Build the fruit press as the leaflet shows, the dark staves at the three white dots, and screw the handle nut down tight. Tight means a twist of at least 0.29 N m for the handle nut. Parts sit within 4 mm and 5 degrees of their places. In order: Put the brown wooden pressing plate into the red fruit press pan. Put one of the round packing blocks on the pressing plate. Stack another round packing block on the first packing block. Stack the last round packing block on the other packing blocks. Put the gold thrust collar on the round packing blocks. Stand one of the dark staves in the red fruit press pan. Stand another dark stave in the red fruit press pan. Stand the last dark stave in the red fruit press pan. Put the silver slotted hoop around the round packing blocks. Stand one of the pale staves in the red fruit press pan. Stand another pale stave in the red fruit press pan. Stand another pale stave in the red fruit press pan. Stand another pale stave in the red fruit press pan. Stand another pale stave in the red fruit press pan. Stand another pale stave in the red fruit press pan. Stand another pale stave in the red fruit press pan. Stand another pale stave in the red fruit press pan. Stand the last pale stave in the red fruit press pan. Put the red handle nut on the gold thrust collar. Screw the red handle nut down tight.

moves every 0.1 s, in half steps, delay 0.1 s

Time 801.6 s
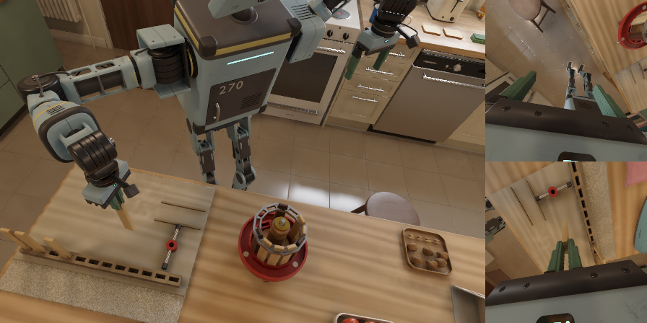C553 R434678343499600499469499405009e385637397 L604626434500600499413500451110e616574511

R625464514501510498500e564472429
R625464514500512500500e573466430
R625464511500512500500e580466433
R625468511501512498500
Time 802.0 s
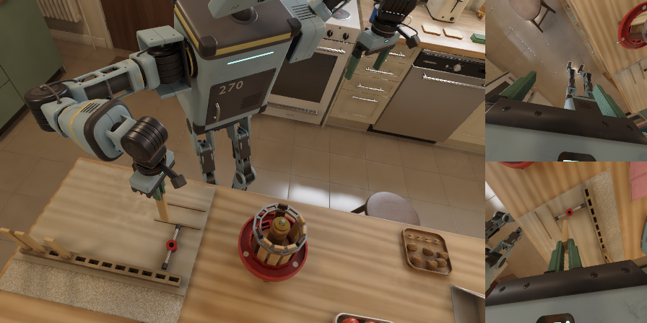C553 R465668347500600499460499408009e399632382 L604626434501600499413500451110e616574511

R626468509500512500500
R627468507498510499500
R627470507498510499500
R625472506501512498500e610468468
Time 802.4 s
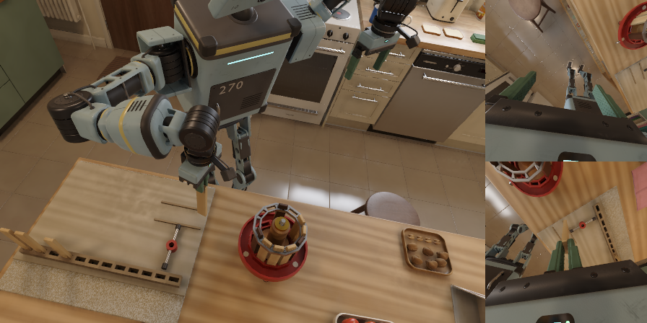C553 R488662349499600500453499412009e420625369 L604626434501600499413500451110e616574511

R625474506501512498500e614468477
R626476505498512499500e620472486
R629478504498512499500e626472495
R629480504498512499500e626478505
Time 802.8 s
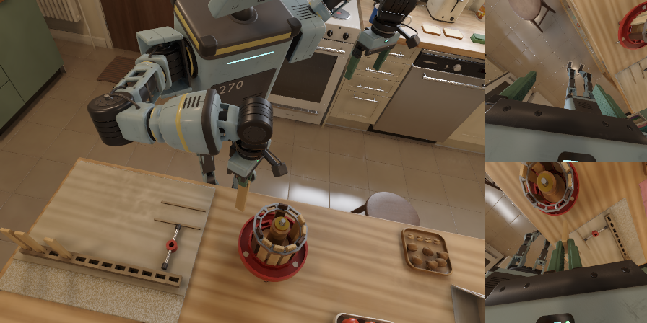C553 R519655351500600500445500417009e446619364 L604626434501600499413500451110e616574511

R626484505498512499500e628484513
R623486502498512499500
R604498502498510499500
R574508501498506499500
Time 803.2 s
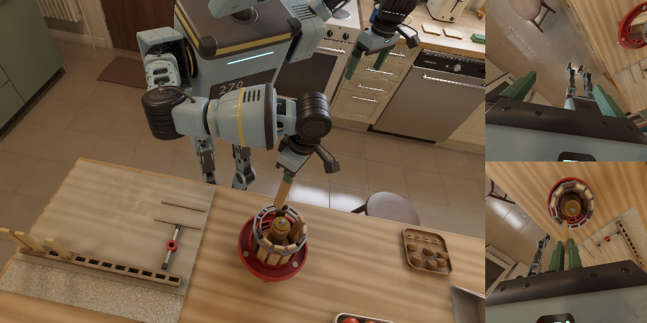C553 R547651353500600500437500422009e474615368 L604627434500600499413500451110e616574511

R540512498
hold
hold
hold
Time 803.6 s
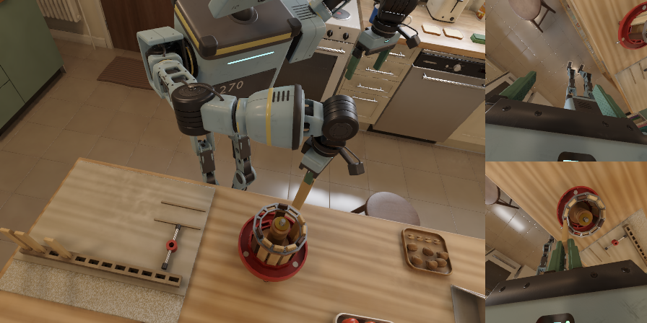C553 R558653353500600500435500424009e485615371 L604626434500600499413500451110e616574511

hold
hold
R501516498
R498530499502502501500
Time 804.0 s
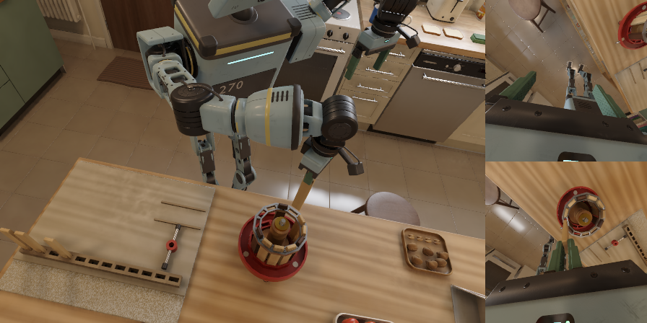C553 R557653353500600500435500424009e485615371 L604626434500600499413500451110e616574511

R498534499
R500528500
R500524500
R500522500
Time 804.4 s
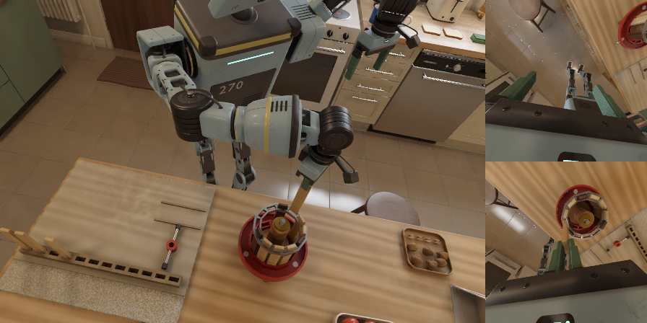C553 R557660353500600500435500424009e484618370 L604626434500600499413500451110e616574511

R500528500
R500538500
R500554500
R500566500
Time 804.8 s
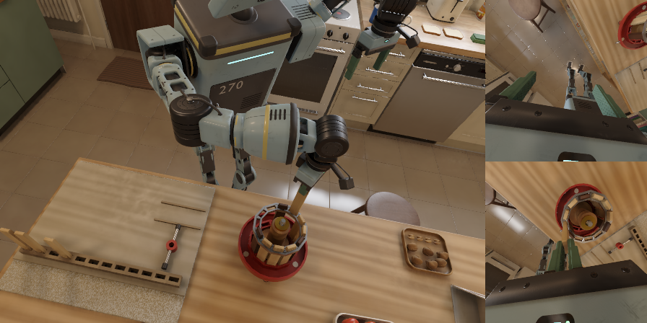C553 R557667353500600500435500424009e483622369 L604626434500600499413500451110e616574511

R500574500
R500574500
R499568502
R500558500
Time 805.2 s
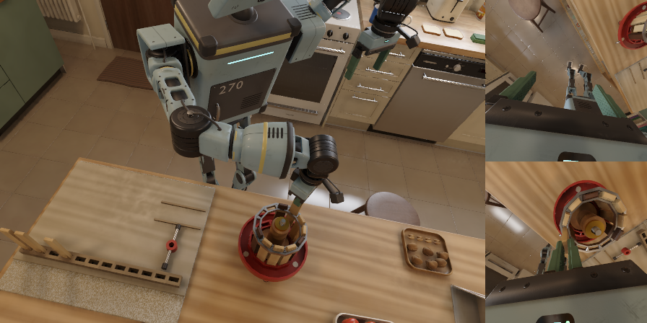C553 R557683353499600500435500424009e482629367 L604626434500600499413500451110e616574511

R500544500
R500534500
R500530500
R500530500
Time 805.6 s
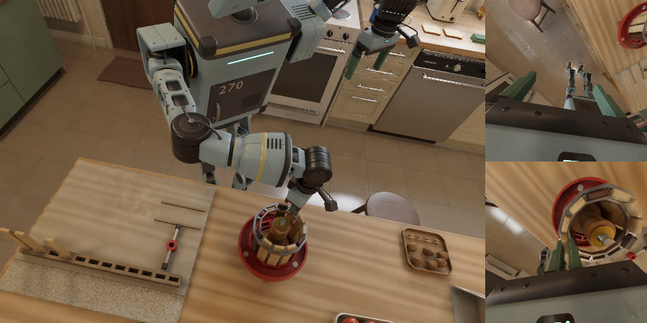C553 R557692353500600500435500424009e482635367 L604626434500600499413500451110e616574511

R500526500
R500520500
hold
R500508500
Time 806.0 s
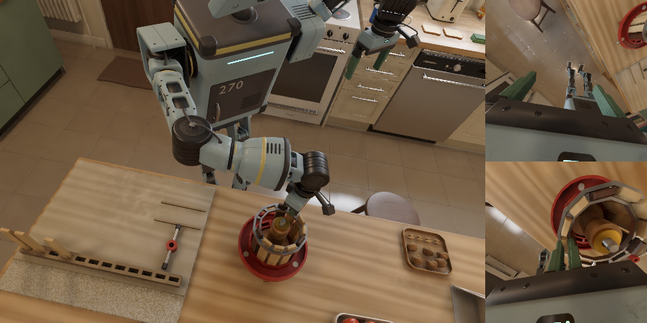C553 R557696353500600500435500424009e482637367 L604626434500600499413500451110e616574511

hold
hold
R500508500500500500521
hold
hold
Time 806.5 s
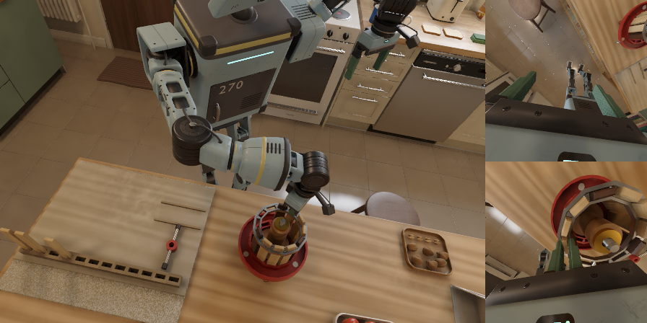C553 R557697353499600500435500424017e482638367 L604627434500600499413500451110e616574511

hold
R500488500
R500468500
R489440498
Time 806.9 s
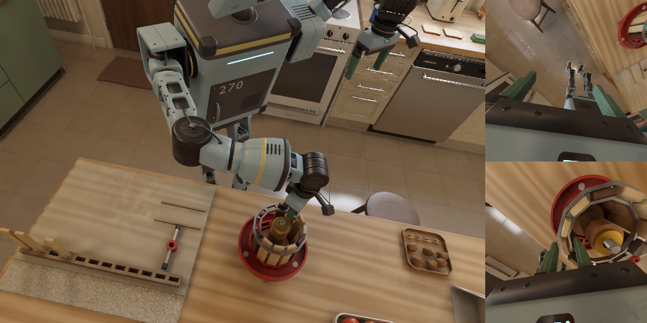C553 R557697353500600500435500424030e482637366 L604626434500600499413500451110e616574511

R473416497500498500500
R445410492500496500500
R416426490500492500500
R393448487502490501500e399470486
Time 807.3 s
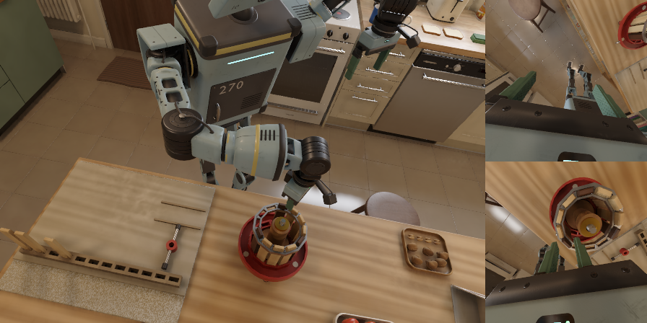C553 R551680352500600500436500423030e476629365 L604626434500600499413500451110e616574511

R383464485502490501500
R377478486502490501500
R375490486500488500500
R376496485500488500500
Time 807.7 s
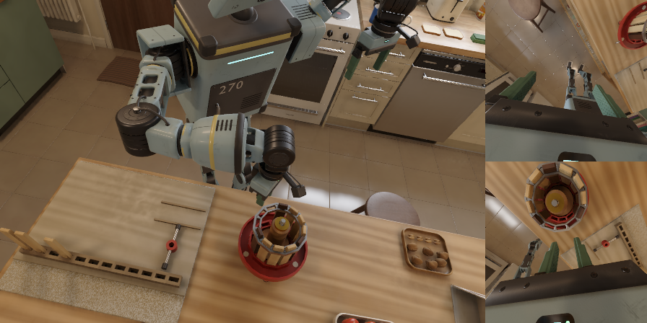C553 R527672349500600500442500419030e452625363 L604626434500600499413500451110e616574511

R374502484502490501500
R374508484502490501500
R376512485501490503500
R377514486501490503500e403514541
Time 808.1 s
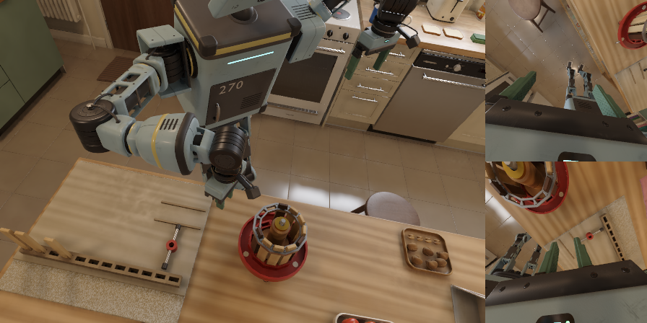C553 R500672345500600500449500414030e427628366 L604626434500600499413500451110e616574511

R378516484500490500500e405510550
R378518484500488500500
R377520486502488501500
R377522486502490501500
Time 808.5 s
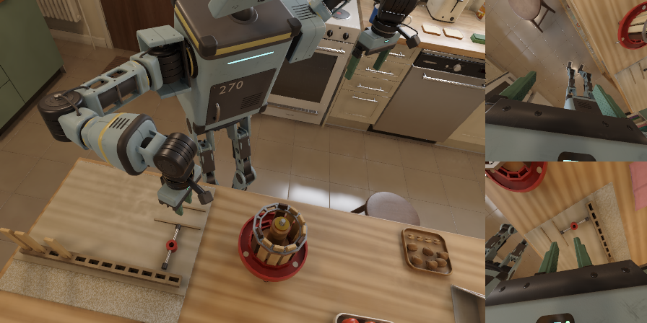C553 R474675341500600499456500410030e406631376 L604626434500600499413500451110e616574511

R378524484500490500500
R378526484499490502500
R380526485499490502500
R380528485500490500500
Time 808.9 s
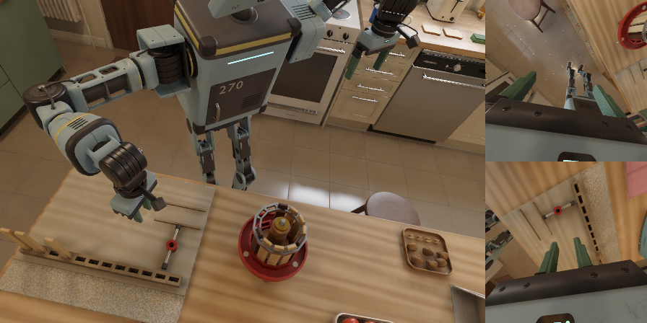C553 R448680338500600500463500407030e391636389 L604626434500600499413500451110e616574511

R380530485500490500500
R382534486502490501500
R382534486501490503500
R383536485499490502500
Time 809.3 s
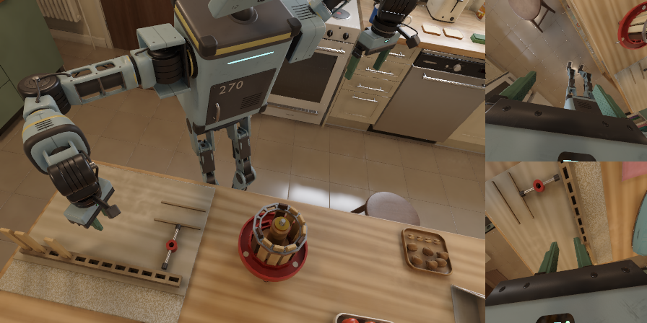C553 R422687335500600500470501405030e383638400 L604626434500600499413500451110e616574511

R383540485500490500500
R387542485500488500500e489508517
R393544487499490502500e494508508
R418544489499492502500e497504501
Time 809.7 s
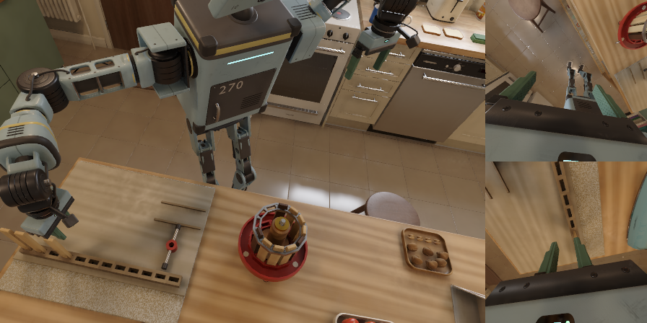C553 R397696331501600501478501402030e380639405 L604626434500600499413500451110e616574511

R451542494e499500497
R478542497e503502495
R494536498
R501526498
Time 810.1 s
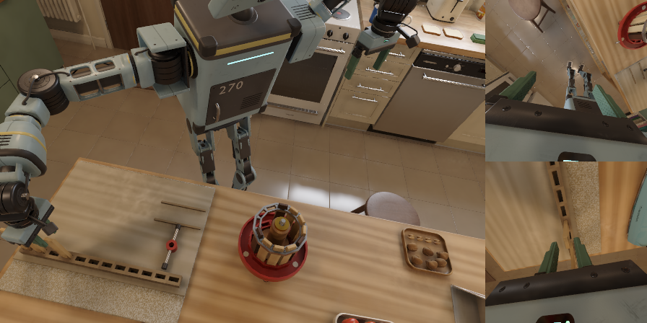C553 R385705329500600500482501402030e380640405 L604626434500600499413500451110e616574511

hold
hold
hold
R500500500
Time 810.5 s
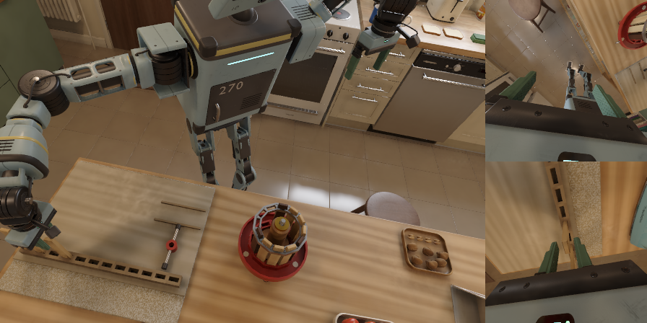C553 R385708329500600500481500402030e380640404 L604626434500600499413500451110e616574511

hold
hold
R500500500500500500470
hold
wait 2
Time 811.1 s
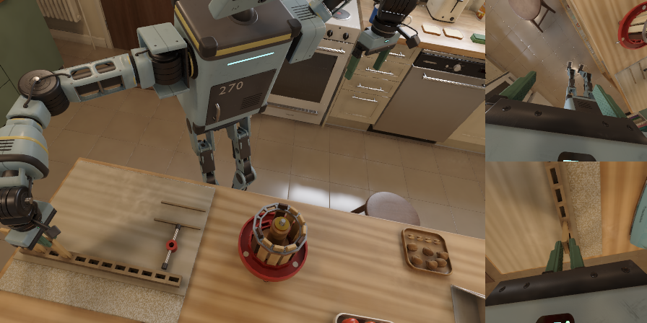C553 R385708329500600500481500402010e380640405 L604626434500600499413500451110e616574511

hold
hold
R500488500
R500470500
R505456503
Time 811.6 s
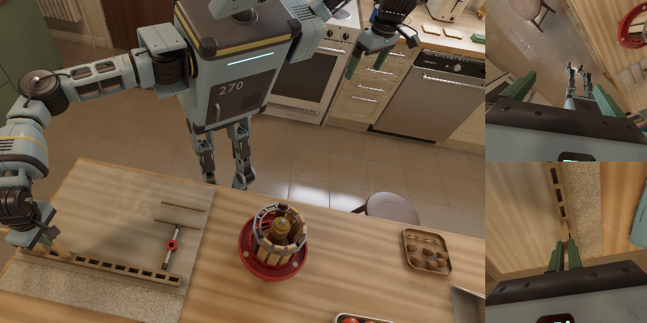C553 R385707329500600500481500402009e380640405 L604626434500600499413500451110e616574511

R513454506
R537454510500492500500
R569452512500480500500
R595448513501470498500
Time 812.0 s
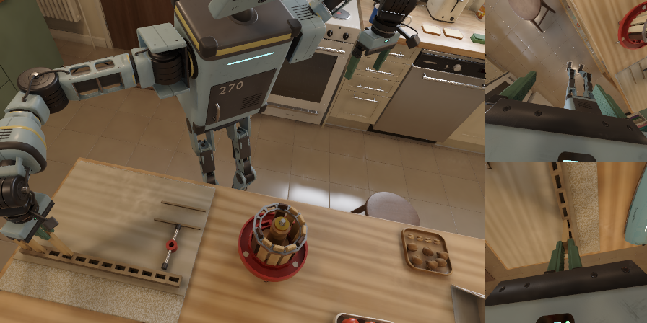C553 R388698330500600500484500401009e379640407 L604626434500600499413500451110e616574511

R609448512501464498500
R615452511500462500500
R618454511500462500500
R618454511501464498500
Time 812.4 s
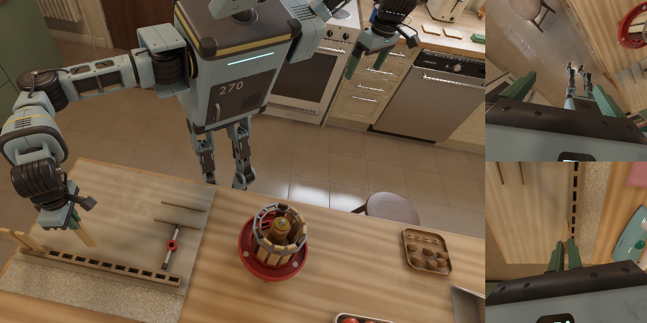C553 R410687334500600499509499400009e381639404 L604626434500600499413500451110e616574511

R619456509503464499500
R620458507502464501500e538486443
R620458507500464500500e542478444
R617456508500464500500
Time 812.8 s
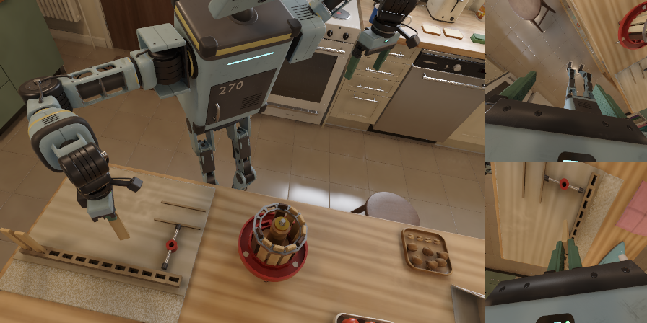C553 R435677336499600500535500406009e388637394 L604626434500600499413500451110e616574511

R616462510501464498500
R618460506501462498500
R618462506500462500500
R621462509500462500500
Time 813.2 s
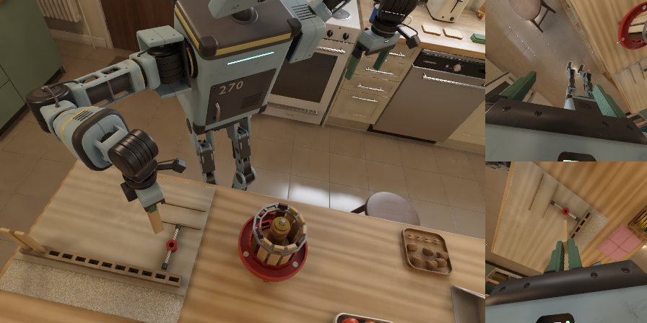C553 R461668338499600500560500420009e400632381 L604626434500600499413500451110e616574511

R621462509500464500500e586468449
R620464507500464500500e592466455
R621466506501462498500e598470461
R621466506499462497500
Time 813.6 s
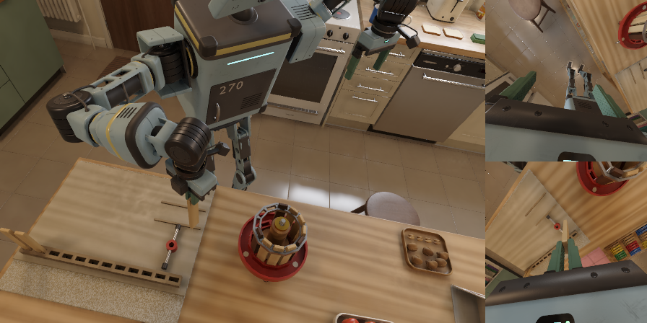C553 R487660340499600500580501439009e420625370 L604626434500600499413500451110e616574511

R620470507498462499500
R620474507500460500500
R618478506500460500500e608470493
R600488504498468499500e590466502
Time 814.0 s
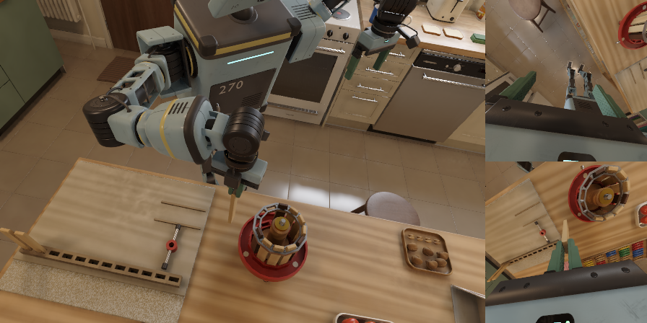C553 R513653342499600500594501465009e443620364 L604627434500600499413500451110e616574511

R570500503498480499500e560480504
R538506501
R513506499
R501498498498500499500
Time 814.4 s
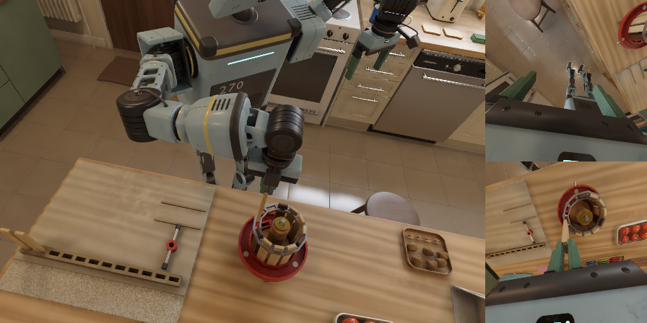C553 R529653343499600500598501482009e458616365 L604627434500600499413500451110e616574511

hold
hold
hold
hold
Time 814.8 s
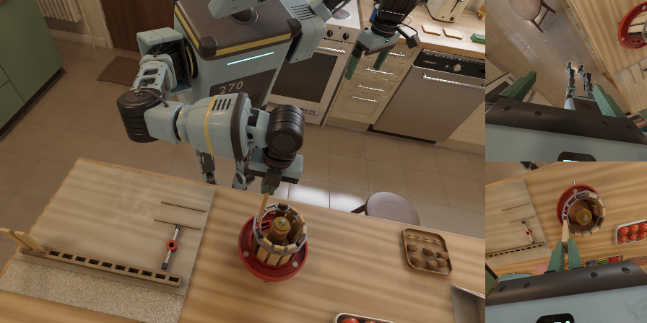C553 R529653343500600499598500482009e458616365 L604626434500600499413500451110e616574511

hold
R501516503
R501530506
R501534503
R500528500
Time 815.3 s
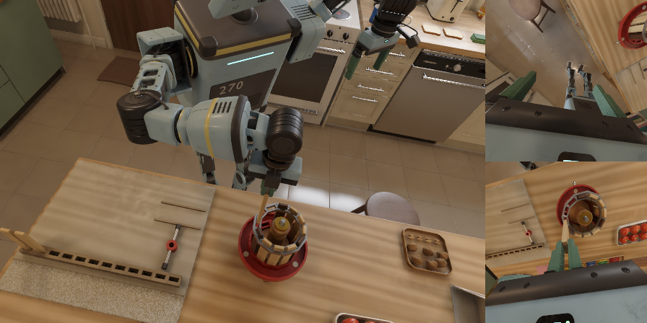C553 R529656343500600499598500481009e458617364 L604626434500600499413500451110e616574511

R500524500
R500522500
R500528500
R500538500
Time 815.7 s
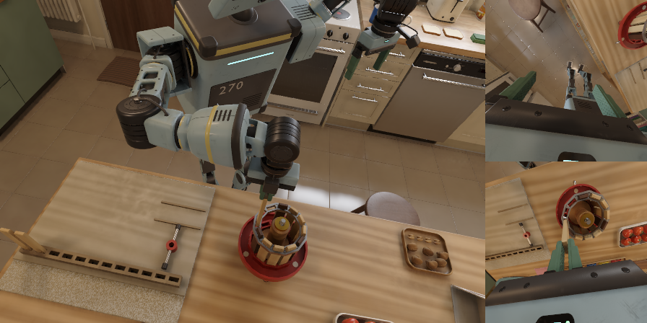C553 R530661343500600499598500482009e457620363 L604626434500600499413500451110e616574511

R500552500
R500568500
R500576500
R500574500
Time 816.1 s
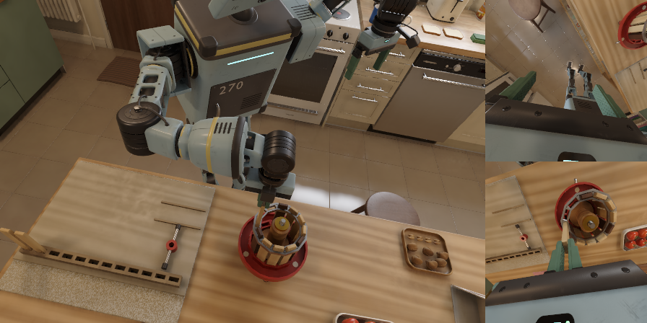C553 R530673343500600499598500481009e456625362 L604626434500600499413500451110e616574511

R500568500
R500558500
R500544500
R500534500e497508501
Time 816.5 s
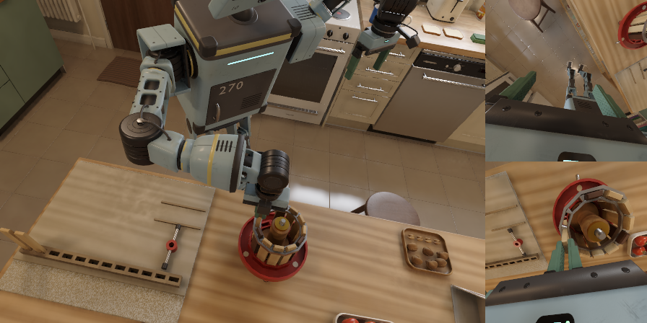C553 R530687343500600500598500481009e455633361 L604626434500600499413500451110e616574511

R500530500
R500530500
R500528500
R500518500
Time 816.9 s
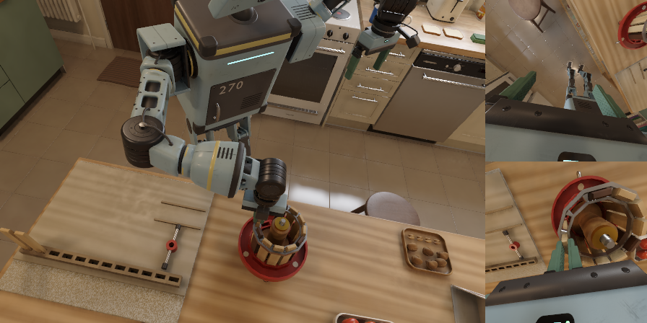C553 R530695343500600500598500481009e455635361 L604626434500600499413500451110e616574511

R500508500
hold
hold
hold
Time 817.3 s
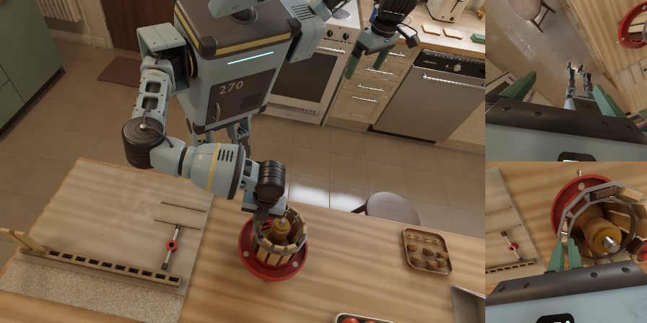C553 R530696343500600499598500481009e455636361 L604626434500600499413500451110e616574511

R500508500501500498521
hold
R500504500500500500500
hold
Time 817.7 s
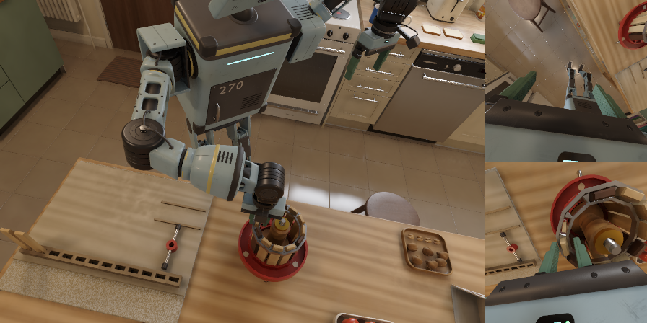C553 R530697343500600500598500481030e455637361 L604627434500600499413500451110e616574511

R500488500
R500468500
R487452498500502500500
R462448499500506500500
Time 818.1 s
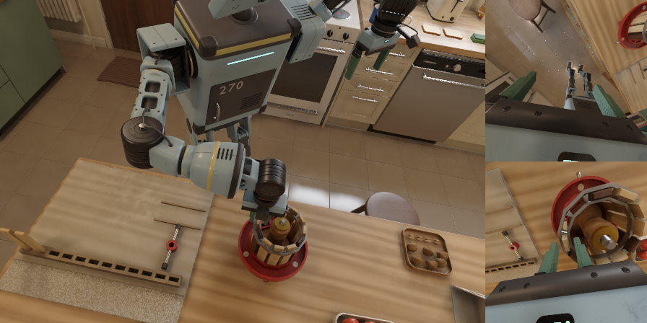C553 R530693343500600500598500481030e455635361 L604626434500600499413500451110e616574511

R432456498500514500500
R401468494500526500500
R382482494500534500500
R376490495502536501500
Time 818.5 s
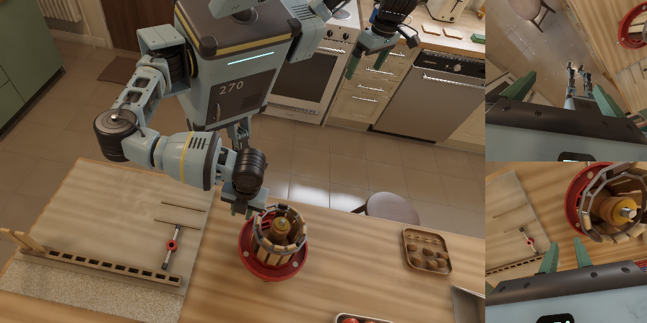C553 R513684342500600499595499467030e442631363 L604626434500600499413500451110e616574511

R375494494502536501500e392498536
R375498494502534501500
R376502495500534500500
R376506495500534500500
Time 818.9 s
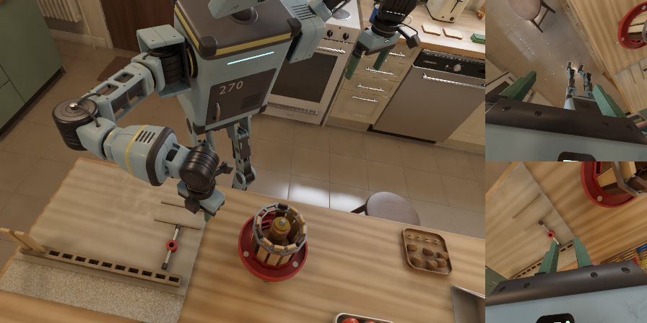C553 R486683341500600499583500444030e418631370 L604626434500600499413500451110e616574511

R376506495502534501500
R376508495502534501500
R377510493500532500500
R377510493500532500500
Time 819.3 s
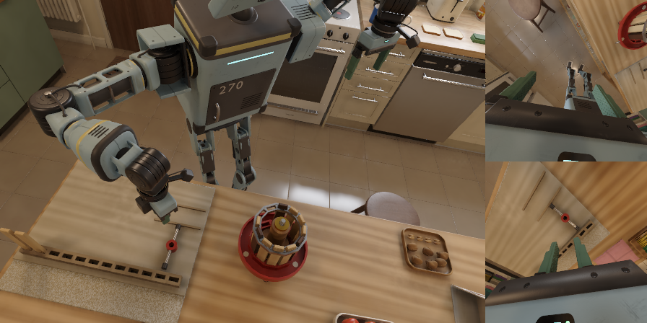C553 R459685339500600500566500425030e398635382 L604626434500600499413500451110e616574511

R375512494502534501500
R376514495501534503500
R377514493499532502500
R377514493500532500500
